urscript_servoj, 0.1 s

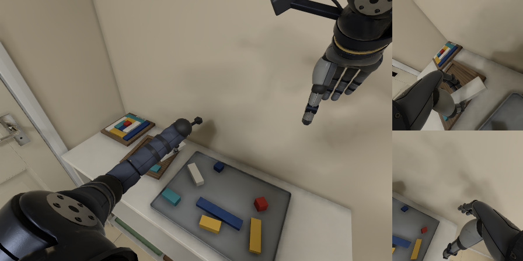R joints 114 9 -77 90 -103 100 -101, 506 55 1302, 0 0 -100, 100 0 0, 96, tips 15 -12 123, 21 106 124, 4 106 125, -13 107 122, -28 104 102. L joints 23 38 -13 83 3 -96 81, 534 507 883, 1 1 -100, -17 -99 -1, 31, tips 14 -24 124, 24 -70 125, 6 -70 125, -10 -43 56, -22 -41 51. Torso joints 770. Base. Camera 119 52 1492, 62 47 -64, 60 -80 0
servoj([1.9920, 0.1528, -1.3499, 1.5688, -1.7963, 1.7524, -1.7705]) # right
rq_move(0) # right
set_thumb([0.015, -0.012, 0.123]) # right
set_index([0.021, 0.106, 0.124]) # right
set_middle([0.004, 0.106, 0.125]) # right
set_ring([-0.013, 0.107, 0.122]) # right
set_little([-0.028, 0.104, 0.102]) # right
servoj([0.4099, 0.6643, -0.2282, 1.4573, 0.0466, -1.6702, 1.4139]) # left
rq_move(173) # left
set_thumb([0.014, -0.024, 0.124]) # left
set_index([0.024, -0.070, 0.125]) # left
set_middle([0.006, -0.070, 0.125]) # left
set_ring([-0.010, -0.043, 0.056]) # left
set_little([-0.022, -0.041, 0.051]) # left
set_torso([0.770])
set_base([0.000, 0.000, 0.0000])

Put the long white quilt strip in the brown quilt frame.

servoj([0.4619, 0.6329, -0.2170, 1.3581, -0.0049, -1.7194, 1.4915]) # left
rq_move(211) # left
set_thumb([0.015, -0.035, 0.121]) # left
set_index([0.023, -0.064, 0.124]) # left
set_middle([0.006, -0.065, 0.124]) # left
set_ring([-0.010, -0.043, 0.055]) # left
set_little([-0.021, -0.041, 0.051]) # left
